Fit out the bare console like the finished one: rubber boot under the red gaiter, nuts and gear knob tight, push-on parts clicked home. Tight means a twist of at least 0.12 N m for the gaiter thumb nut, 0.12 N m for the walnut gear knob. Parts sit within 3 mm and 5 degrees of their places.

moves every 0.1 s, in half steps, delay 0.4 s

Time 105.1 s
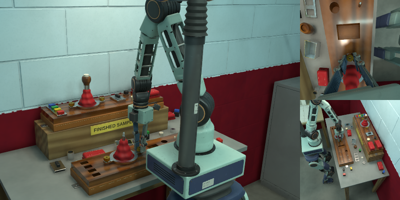C518 R495662586500600501566501425025e513515547

hold
hold
R501502498501516498490
R501502498501532498500
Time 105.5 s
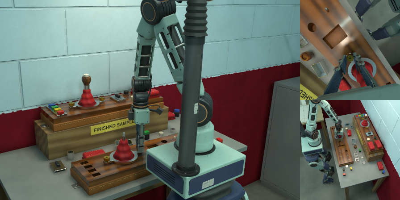C518 R495662585500600501518501402025e509516543

R503502499500538500500
R502502501500540500500
R502502501500538500500
R500502500501538498500
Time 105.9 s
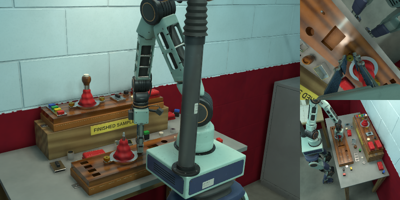C518 R495662585500600501508501400024e509516543

R500502500501540498500
R500502500500538500500
R500502500500528500500
R500502500500520500500
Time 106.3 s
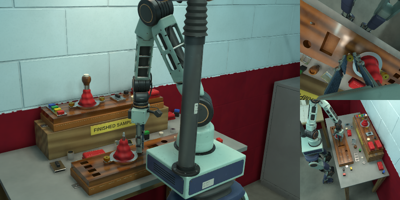C518 R495662585500600501479500402024e507517541

R500500500500496500500
hold
hold
hold
